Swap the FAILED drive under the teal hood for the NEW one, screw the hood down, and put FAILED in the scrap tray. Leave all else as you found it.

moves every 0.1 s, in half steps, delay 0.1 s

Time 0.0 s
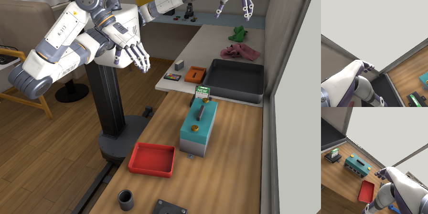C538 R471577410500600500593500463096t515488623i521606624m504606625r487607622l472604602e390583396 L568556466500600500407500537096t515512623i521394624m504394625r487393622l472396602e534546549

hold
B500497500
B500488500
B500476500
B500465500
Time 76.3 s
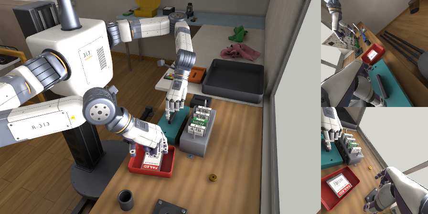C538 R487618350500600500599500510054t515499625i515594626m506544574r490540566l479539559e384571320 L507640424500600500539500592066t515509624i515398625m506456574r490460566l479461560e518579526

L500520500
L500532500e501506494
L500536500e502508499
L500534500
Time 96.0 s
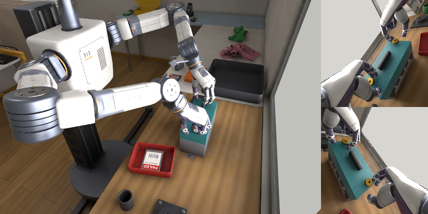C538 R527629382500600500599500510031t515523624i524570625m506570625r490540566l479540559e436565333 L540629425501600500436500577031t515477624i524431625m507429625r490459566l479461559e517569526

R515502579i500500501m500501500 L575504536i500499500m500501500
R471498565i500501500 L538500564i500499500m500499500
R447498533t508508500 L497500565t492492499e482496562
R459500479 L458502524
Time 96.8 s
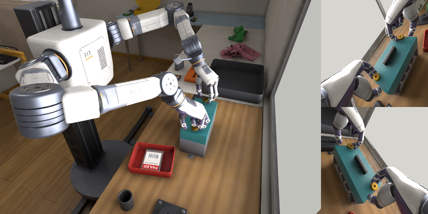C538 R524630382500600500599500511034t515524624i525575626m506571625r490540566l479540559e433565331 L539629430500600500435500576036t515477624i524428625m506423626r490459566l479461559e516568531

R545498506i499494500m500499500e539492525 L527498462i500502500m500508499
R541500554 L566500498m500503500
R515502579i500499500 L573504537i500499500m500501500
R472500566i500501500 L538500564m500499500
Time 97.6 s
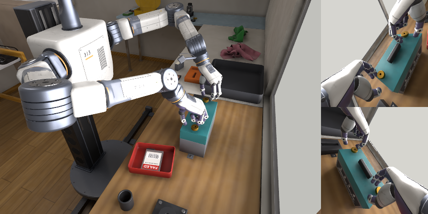C538 R523629391500600500599500511033t516524624i524571626m507574626r490540566l479540559e436563333 L545629436501600500435500576033t514476624i522426626m506430625r490459566l479461559e515569535

R508504434t499500500 L447500450i501508499e509490463
R526502468i499496499m500496499 L482500456i501509499
R545498506i499494499m500499500 L528500464i500502500m500508498
R541500554i500499500e552488536 L566500498m500502499
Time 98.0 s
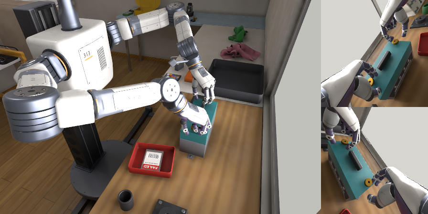C538 R526629381500600500599500510031t515524624i524571625m506570625r490540566l479540559e436564333 L538629426501600500436500577032t515476624i524431625m506429625r490459566l479461559e517568526

R515502579m500501500 L573504537i500499500
R471500567t502501500 L538500564t498499500i500499500m500499501
R447498535t510508500 L500500566t491492499
R459500479t504504500 L459502526t497496499
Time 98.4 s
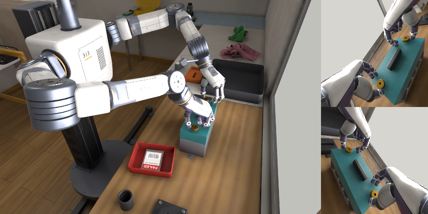C538 R525629393500600500599500511032t515523625i524570626m506571625r490540566l479540559e440562336 L547629435500600500436500577033t515477625i524430625m506429626r490459566l479461559e515570534

R483500445t501501500 L448500481t500499500e501492494
R512502456t499500500 L473498461e509492468
R524504482m499494499 L494500462i501507499e509494468
R520500503 L508500481i501508499
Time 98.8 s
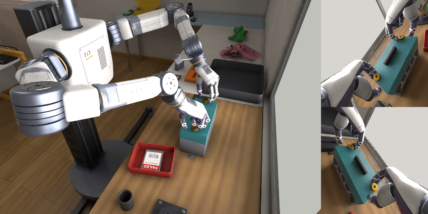C538 R524629386500600500599500511033t515524625i524571626m506572625r490540566l479540559e436563333 L542629431500600500435500576034t515476625i523427626m506429626r490459566l479461559e516569531

Rm500499500 Li500502500
hold
Li500499500
Li500499500
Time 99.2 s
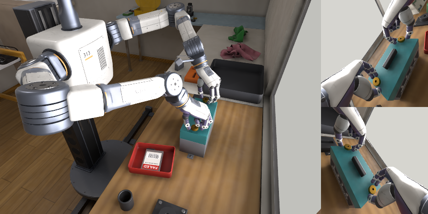C538 R526629387500600500599500510031t515524624i524571626m506570625r490540566l479540559e437563334 L543629430500600500436500577032t515476625i523431625m506429626r490459566l479461559e516569530

hold
R501500504 L505500504
R495500524 L518500517
R489500541 L529500531
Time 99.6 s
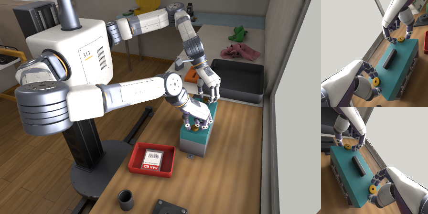C538 R526629388500600500599500510031t515524625i524571626m506570625r490540566l479540559e438563335 L545629431500600500436500577032t515476625i524430625m506429626r490459566l479461559e516569531

R479500536e505488506 L518500537
R476500515 L497500530
R483500475 L469500499
R495502444 L453500471
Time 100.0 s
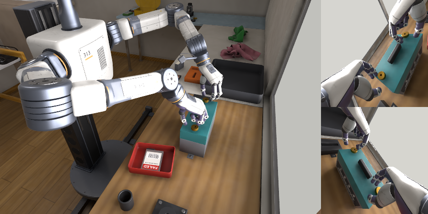C538 R522629393500600500599500511031t515524625i524571626m506570625r490540566l479540559e437562334 L546629436500600500436500577032t515476625i523430625m506429626r490459566l479461559e515570536

R506502428 L445500454e509488466
R508504431 L448502451i501508499
R526502465m499496499 L481500455i501509499
R545500506i498494499m500499500 L525500463i500502500m501507498
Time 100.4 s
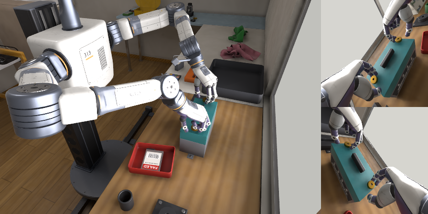C538 R524629380500600500599500510032t515524624i524571626m506570625r490540566l479540559e434564332 L538629427501600500436500577032t515476625i524431625m506428626r490459566l479461559e516569529

R542500556i499498500e552492536 L566500498
R515502579e544484535 L575504536i500499500m500501500
R471498565i500501500 L537500562i500499500
R447498533t509508500 L498500564t491492499m500499500
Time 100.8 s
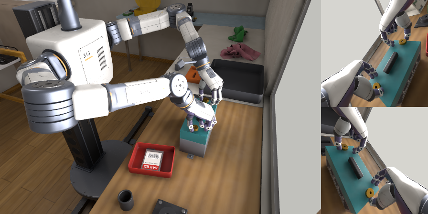C538 R528629390500600500599500511037t510517625i523570626m506570625r490540566l479540559e441562337 L548629429500600501436499577038t520483625i524430625m506430625r490459566l479461559e516570531

R459502479 L459502526t497496499e490496533
R481502442t501501500 L445500481t500499500e501490494
R500500430 L443498455t501500500e509490468
R508502434m499494498 L447502450i501508499e509490463
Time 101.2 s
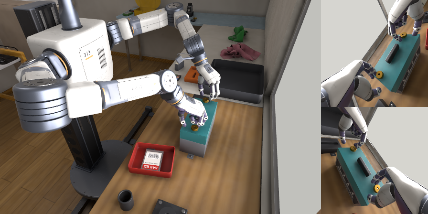C538 R523629387500600500599500511035t516524625i524572626m507576627r490540566l479540559e434562332 L542629433501600500435501576036t514476625i523421626m506429625r490459566l479461559e515569533

R526502468t499500500i499495500 L482500456i500508499m500504499
R546500508i499494499 L528500464i500502500m500508499
R542500556i500498500 L568500496m500502500
R515502579e545488533 L575504536i500499500
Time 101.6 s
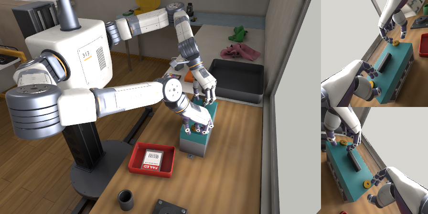C538 R529630385500600500599500510032t512522625i523569625m506570625r490540566l479540559e439564335 L543629425500600501436500577032t517478625i524431626m506430625r490459566l479461559e517569526

R471500565i500501500m500501501e512484513 L538500564
R447498533t509508500e480486490 L497500565t491492499
R459502479 L459502526
R482500443t501501500 L444498480t499499500
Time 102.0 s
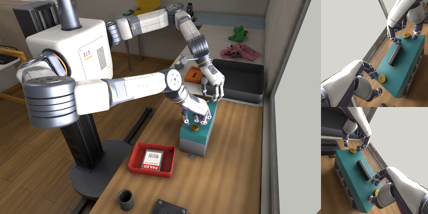C538 R523629392500600500599500511032t515524625i523570625m507571626r490540566l479540559e438561335 L545630436500600500436500576032t514477624i523429625m506430625r490459566l479461559e515570535

R500500430m500499499 L443500455
R508502434 L447502450t501500500
R527500467m499496499 L482502456i501508499e510494460
R546500508i499494499 L528500464i500502500m501507498e508494461
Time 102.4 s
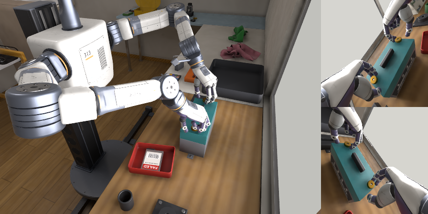C538 R524630381500600500599500510033t516524625i524573626m507571625r490540566l479540559e434563332 L538630428500600500436500577034t515477625i524429625m506426626r490459566l479461559e517569529

R542500556i500498500e553490537 L566500498m500502499
R515502579e544484535 L575502536i500499500
R471498565i500501500m500501500e511484512 L537500562
R447498535t509508500 L498500567t491492499
